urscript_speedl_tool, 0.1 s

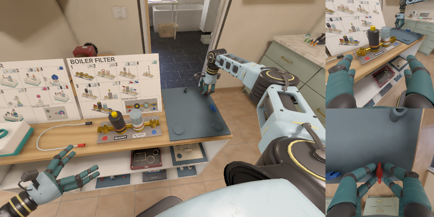R 260 511 585, 0 100 0, -8 0 100, 17, tips 18 -16 131, 19 17 131, -19 16 131, -19 -17 131. L -279 446 148, 50 31 81, 85 0 -52, 112, tips 19 66 131, 19 -66 131, -19 -66 131, -19 66 131. Base. Head -27 49. Camera 545, 0 75 66, 100 0 0

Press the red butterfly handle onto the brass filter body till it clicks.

speedl(in_tool([0.000, 0.000, 0.000, 0.00, 0.00, 0.00]), a=5) # right
rq_move(255) # right
set_thumb([0.000, 0.016, -0.001]) # right
set_index([0.000, -0.024, -0.006]) # right
set_middle([0.000, -0.017, -0.006]) # right
set_ring([0.000, 0.022, -0.006]) # right
speedl(in_tool([0.000, 0.000, 0.000, 0.00, 0.00, 0.00]), a=5) # left
rq_move(0) # left
set_thumb([0.000, 0.000, 0.000]) # left
set_index([0.000, 0.000, 0.000]) # left
set_middle([0.000, 0.000, 0.000]) # left
set_ring([0.000, 0.000, 0.000]) # left
set_base([0.000, 0.000, 0.00])
set_head([0.00, 0.00])
